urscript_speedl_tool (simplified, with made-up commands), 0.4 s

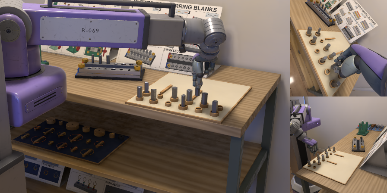R 179 522 1437, 0 100 0, -5 0 100, 9, tips 15 36 122, 24 61 123, 6 60 123, -8 29 67, -17 31 59. Base. Camera 626, 0 37 93, 100 -1 0

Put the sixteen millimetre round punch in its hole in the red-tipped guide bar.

speedl(in_tool([0.111, 0.176, -0.028, 0.00, 0.02, 0.07]), a=5)
rq_move(255)
set_thumb([0.000, 0.000, 0.000])
set_index([0.000, 0.000, 0.000])
set_middle([0.000, 0.000, 0.000])
set_ring([0.000, 0.000, 0.000])
set_little([0.000, 0.000, 0.000])
set_base([0.000, 0.000, 0.000])
